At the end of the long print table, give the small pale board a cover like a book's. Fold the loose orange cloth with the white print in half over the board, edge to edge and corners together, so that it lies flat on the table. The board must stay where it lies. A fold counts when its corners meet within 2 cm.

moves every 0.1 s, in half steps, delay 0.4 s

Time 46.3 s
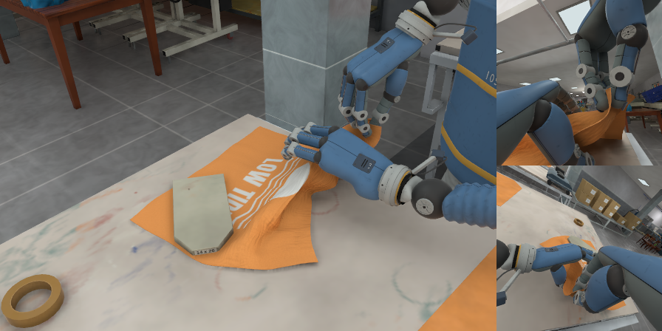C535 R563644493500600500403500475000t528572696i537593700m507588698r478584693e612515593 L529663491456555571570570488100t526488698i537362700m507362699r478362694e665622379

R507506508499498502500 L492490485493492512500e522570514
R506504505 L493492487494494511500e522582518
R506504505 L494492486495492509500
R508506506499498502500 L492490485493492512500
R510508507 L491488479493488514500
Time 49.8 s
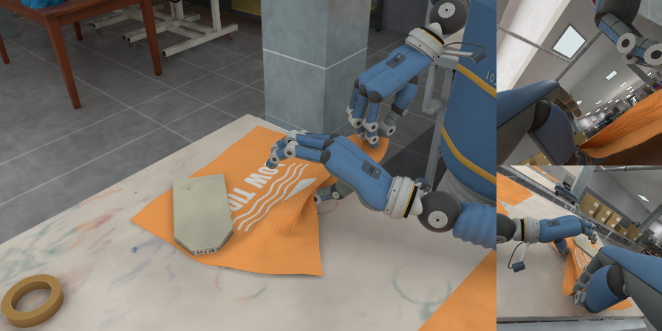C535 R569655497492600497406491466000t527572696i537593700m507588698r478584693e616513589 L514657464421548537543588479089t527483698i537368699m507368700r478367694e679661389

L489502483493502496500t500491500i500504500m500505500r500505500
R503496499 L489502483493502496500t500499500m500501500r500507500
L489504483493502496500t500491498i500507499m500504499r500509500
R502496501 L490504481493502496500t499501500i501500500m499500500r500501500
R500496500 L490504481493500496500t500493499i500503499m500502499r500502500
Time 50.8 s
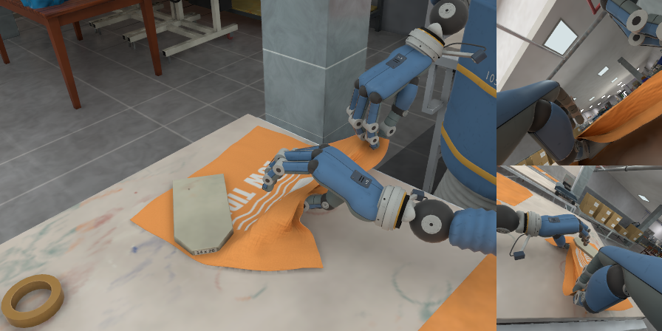C535 R569655496492600497406491466000t527572696i537593700m507588698r478584693e616514588 L509661456424554535545584470044t527461697i537391699m507390699r478391694e674644382

L491502479494498495500
R503496499 L490498481494498495500t500502500
L489498483494500495500
R502496501 L493496487
hold
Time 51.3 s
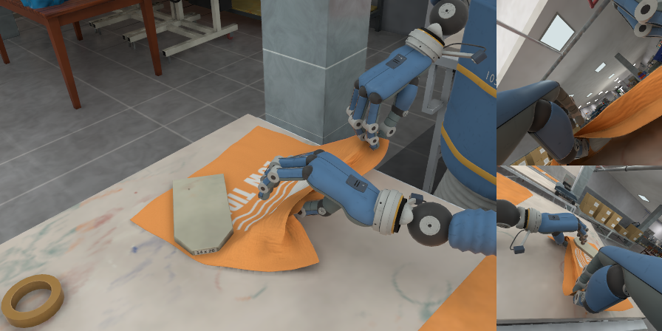C535 R568655495492600497406491466000t527572696i537593700m507588698r478584693e616514588 L507663451426558533549581467042t526459697i537391699m507390699r478391694e672638381

L501496498
hold
hold
hold
hold
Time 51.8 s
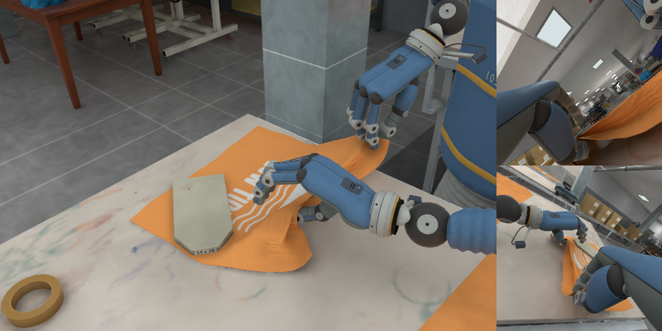C535 R569655495492600497406491466000t527572696i537593700m507588698r478584693e616514588 L505663448427561531551578465045t526461698i537390700m507390699r478389694e670631379

hold
R501498503
hold
hold
hold
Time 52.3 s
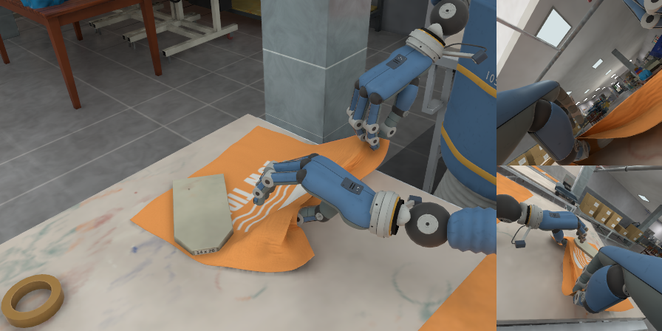C535 R569655495492600497406491466000t527572696i537593700m507588698r478584693e616514588 L505663448427561531551578465045t526461698i537390700m507390699r478389694e670631379

hold
hold
hold
hold
L501496494
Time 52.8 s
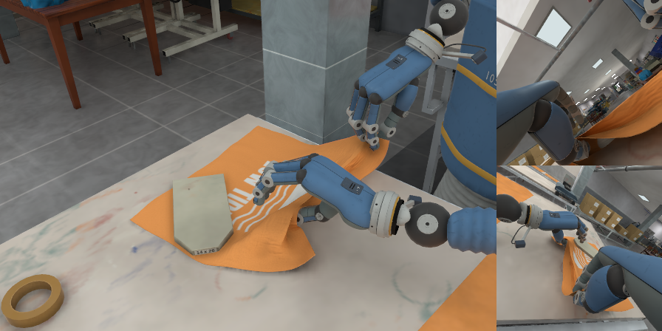C535 R568655495492600497406491466000t527572696i537593700m507588698r478584693e616514588 L505663448427561531551578465045t526461698i537390700m507390699r478389694e670631379

L500494482501502503500
L499494472
L499496468502504505500
L498494470
L498496470503504504500
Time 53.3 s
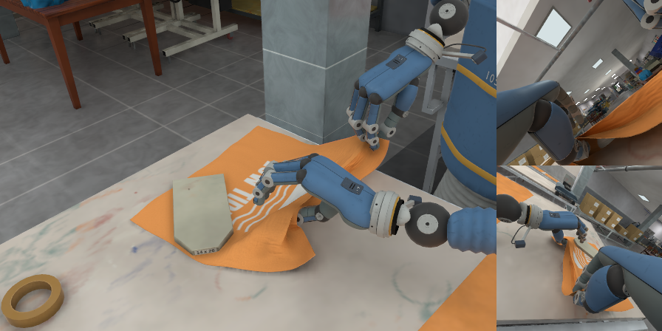C535 R568655495492600497406491466000t527572696i537593700m507588698r478584693e616514588 L505663448427561531551578465045t526461698i537390700m507390699r478389694e670631379

L497494471503504504500
L496494469503504504500
L496494469502502505500
L496496469503502504500
L498496470503502504500
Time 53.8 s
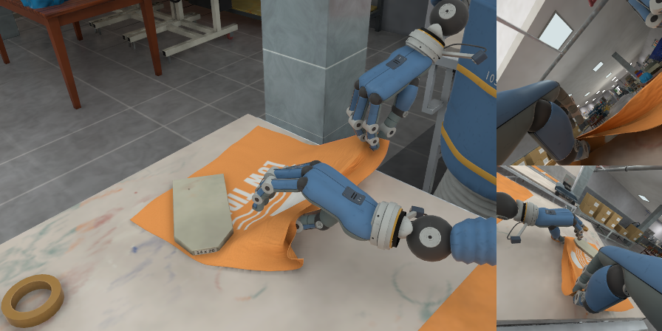C535 R568655495492600497406491466000t527572696i537593700m507588698r478584693e616514588 L504663442426559533548580464045t526461698i537390700m507390699r478389694e670629379

L497494471501502503500
L500494479501502503500
hold
hold
hold
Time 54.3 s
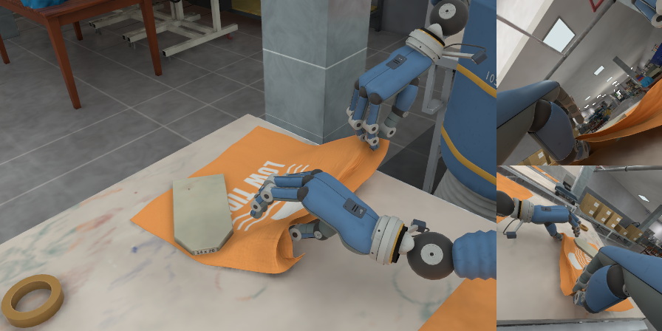C535 R568655495492600497406491466000t527572696i537593700m507588698r478584693e616514588 L503662435426556536545582465045t526461698i537390700m507390699r478389694e669627379

hold
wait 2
L502496501
L500496500
hold
hold
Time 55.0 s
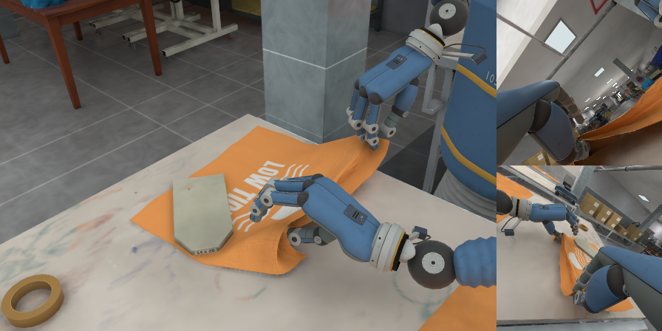C535 R568655495492600497406491466000t527572696i537593700m507588698r478584693e616514588 L503662433425555537544583465045t526461698i537390700m507390699r478389694e668627379

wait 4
Lt501490501i500492500m500492500r500492500
Lt501484499i500489501r501490501
Lt503477495i500489501m500491500r501490501
Lt504475494i500489501m500491501r500490501
Lt504478494i500490500m500490501r500491500
Lt503482495i500491500m500491501r499491499
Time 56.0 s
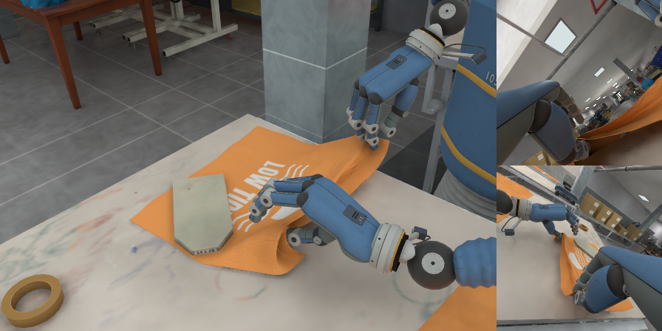C535 R568655495492600497406491466000t527572696i537593700m507588698r478584693e616514588 L503662432425555537544583465045t527461698i537390700m507390699r478389694e668627379

Lt503482494i500491499m500491500r500492499
Lt503484494i500492499m500492499r499491499
Lm500492499
hold
hold
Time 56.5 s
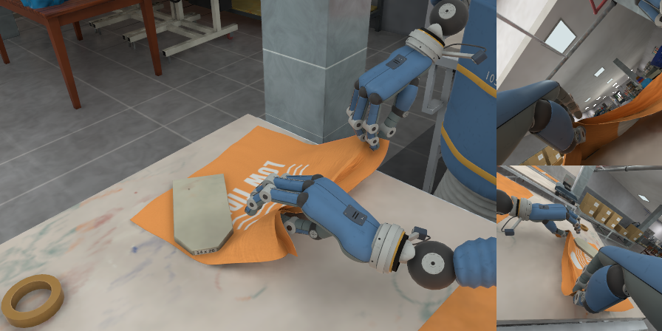C535 R568655495492600497406491466000t527572696i537593700m507588698r478584693e616514588 L503662432425555537544583465028t532425691i537370701m507373700r479371695e668627379

Lr500499500
hold
hold
hold
hold
